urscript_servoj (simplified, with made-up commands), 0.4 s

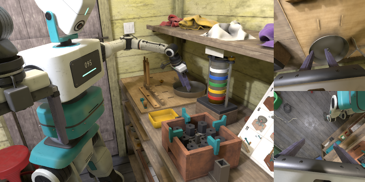R joints 43 112 -9 125 -55 108 -129, 240 -400 1137, 0 0 -100, 34 94 0, 128. L joints 86 85 -93 100 69 -69 53, 473 545 920, 32 23 -92, -54 84 2, 47. Torso joints 375. Base. Camera 557 -631 1403, -30 87 -40, 95 30 -7
right: servoj([0.7442, 1.9474, -0.1619, 2.1845, -0.9617, 1.8765, -2.2573])
right: rq_move(0)
left: servoj([1.4960, 1.4763, -1.6206, 1.7498, 1.2089, -1.2078, 0.9256])
left: rq_move(161)
set_torso([0.375])
set_base([0.000, 0.000, 0.0000])

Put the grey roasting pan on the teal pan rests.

left: servoj([1.4655, 1.4664, -1.5999, 1.5328, 1.2908, -1.1174, 0.7204])
set_base([0.000, 0.000, 0.0004])
